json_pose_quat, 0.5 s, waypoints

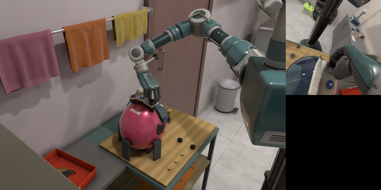R 436 -272 1084, 0 0 -100, -70 72 0, 19, tips 16 31 123, 24 65 124, 6 66 125, -10 40 62, -21 40 56. Base. Camera 330 646 1639, 14 -86 -50, -99 -16 0
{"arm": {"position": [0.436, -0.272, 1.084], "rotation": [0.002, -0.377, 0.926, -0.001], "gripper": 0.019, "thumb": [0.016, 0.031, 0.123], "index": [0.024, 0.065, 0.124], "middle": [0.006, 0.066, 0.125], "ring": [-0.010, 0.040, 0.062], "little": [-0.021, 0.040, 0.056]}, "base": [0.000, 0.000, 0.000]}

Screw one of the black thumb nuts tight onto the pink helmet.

{"arm": {"position": [0.433, -0.272, 1.084], "rotation": [0.003, 0.160, 0.987, 0.001], "gripper": 0.004, "thumb": [0.016, 0.043, 0.119], "index": [0.023, 0.059, 0.123], "middle": [0.006, 0.058, 0.122], "ring": [-0.010, 0.041, 0.058], "little": [-0.021, 0.041, 0.052]}}
